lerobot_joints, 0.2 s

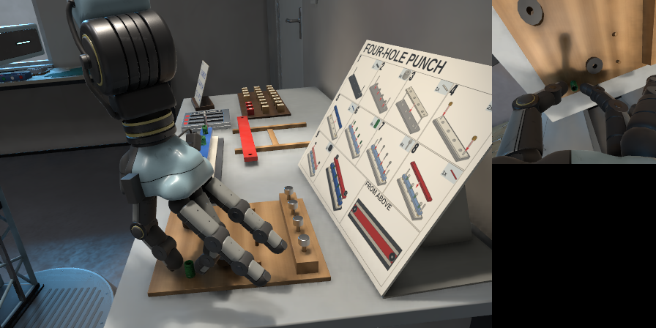R joints 27 54 -9 100 23 22 -33, 645 -383 40, 10 -3 -99, 93 -34 10, 21, tips 0 -23 176, 30 125 157, 0 21 178, -30 122 159. Torso joints 590. Base. Camera 768 -801 360, -7 91 -40, 100 4 -8
{"j1.pos": 27.3, "j2.pos": 54.2, "j3.pos": -8.6, "j4.pos": 100.0, "j5.pos": 23.0, "j6.pos": 21.9, "j7.pos": -33.0, "grip.pos": 14, "thumb_x.pos": 0.0, "thumb_y.pos": -23.0, "thumb_z.pos": 175.8, "index_x.pos": 30.3, "index_y.pos": 124.6, "index_z.pos": 157.0, "middle_x.pos": 0.0, "middle_y.pos": 21.0, "middle_z.pos": 178.3, "ring_x.pos": -30.3, "ring_y.pos": 122.2, "ring_z.pos": 159.3, "t1.pos": 589.6, "forward.pos": 0.0, "left.pos": 0.0, "turn_left.pos": 0.0}

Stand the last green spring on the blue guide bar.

{"j1.pos": 27.5, "j2.pos": 54.4, "j3.pos": -8.5, "j4.pos": 99.8, "j5.pos": 23.0, "j6.pos": 21.6, "j7.pos": -33.1, "grip.pos": 14, "thumb_x.pos": 0.0, "thumb_y.pos": -23.6, "thumb_z.pos": 175.7, "index_x.pos": 30.3, "index_y.pos": 124.7, "index_z.pos": 157.0, "middle_x.pos": 0.0, "middle_y.pos": 20.4, "middle_z.pos": 178.3, "ring_x.pos": -30.3, "ring_y.pos": 125.8, "ring_z.pos": 155.8, "t1.pos": 589.6, "forward.pos": 0.0, "left.pos": 0.0, "turn_left.pos": 0.0}
